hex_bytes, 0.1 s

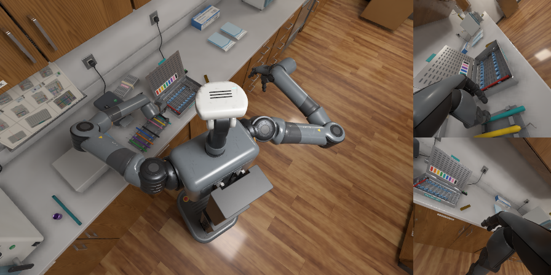R 322 873 778, 0 100 0, -52 0 85, 96, tips 17 -13 122, 29 106 123, 6 107 125, -18 107 121. L -225 1054 681, -15 98 11, -30 6 -95, 7, tips 16 -29 124, 25 -61 125, 6 -44 70, -13 -41 61. Base. Camera 1121, 4 90 44, 100 -4 0

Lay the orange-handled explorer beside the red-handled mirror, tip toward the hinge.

8008008008008008000008008008008008008008008008008008008007A594380C800800800F5C8008008008008008008008058168017FB813800800800
